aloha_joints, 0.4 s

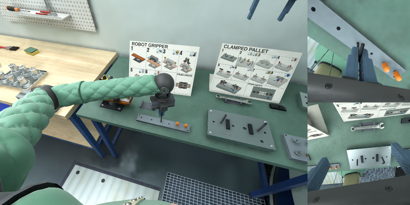R joints 99 49 -82 87 -85 105 -141, 860 -351 1328, 0 0 -100, 0 -100 0, 110. L joints 57 35 -77 121 63 -98 101, 583 37 946, 0 1 -100, 33 -94 -1, 4. Torso joints 802. Base. Head 8 49. Camera 142 9 1556, 64 10 -76, 15 -99 0
[0.997, 0.610, -1.339, 2.119, 1.101, -1.715, 1.757, 0.04, 1.719, 0.851, -1.425, 1.519, -1.490, 1.827, -2.457, 1.00, 0.802, 0.000, 0.000, 0.000, 0.148, 0.861]

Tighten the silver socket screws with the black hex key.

[0.987, 0.615, -1.304, 2.074, 1.197, -1.702, 1.716, 0.00, 1.719, 0.851, -1.425, 1.518, -1.490, 1.827, -2.457, 1.00, 0.802, 0.000, 0.000, 0.000, 0.148, 0.860]
